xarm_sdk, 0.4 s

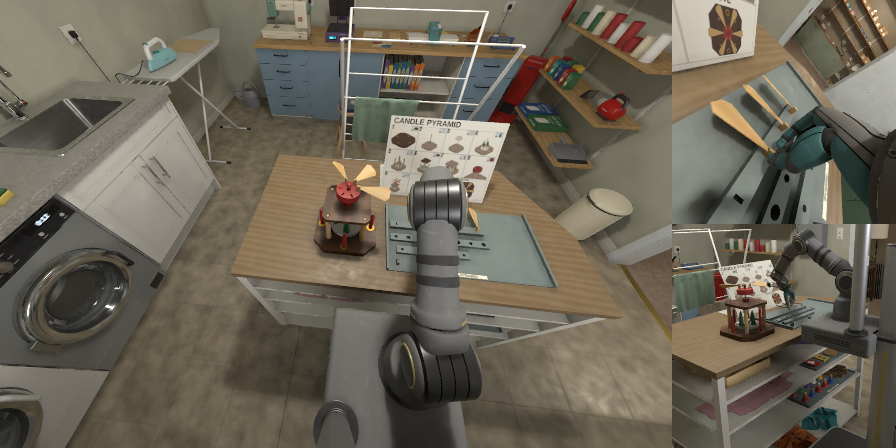R 526 -179 54, -3 0 -100, 0 -100 0, 4, tips 13 27 105, 13 52 105, 6 36 62. Base. Camera 12 167 709, 58 6 -81, 11 -99 0
arm.set_servo_cartesian([525.6, -179.3, 54.4, -180.0, 1.8, 0.0])
arm.set_gripper_position(47)
arm.move_thumb(13.1, 26.9, 104.7)
arm.move_index(13.3, 51.5, 105.5)
arm.move_middle(5.7, 36.4, 61.8)
base.move(0.0, 0.0, 0.0)

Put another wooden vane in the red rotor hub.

arm.set_servo_cartesian([525.0, -179.1, 41.6, -180.0, 1.8, 0.1])
arm.set_gripper_position(51)
arm.move_thumb(13.1, 27.0, 104.7)
arm.move_index(13.3, 51.4, 105.5)
arm.move_middle(5.7, 36.4, 61.9)
base.move(0.0, -0.1, 0.0)
